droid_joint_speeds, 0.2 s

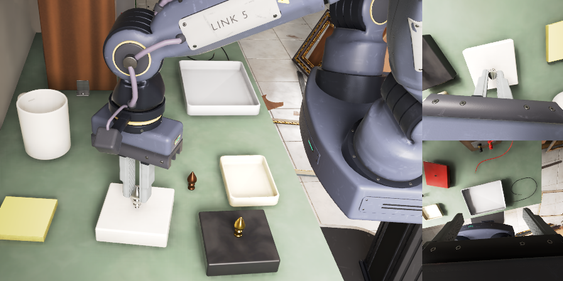R joints -28 20 3 70 -18 100 29, 434 -112 1115, 0 0 -100, 0 -100 0, 110. L joints 17 29 8 88 -27 62 -108, 497 338 860, 0 0 -100, 94 -34 0, 15. Torso joints 418. Camera 432 850 1320, -5 -81 -58, -100 0 9

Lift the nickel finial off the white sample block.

[0.00, 0.00, 0.00, 0.00, 0.00, 0.00, 0.00, 0.00, -0.30, -0.01, -0.43, 0.00, 0.24, -0.07, 2.03, 0.89, 0.000]
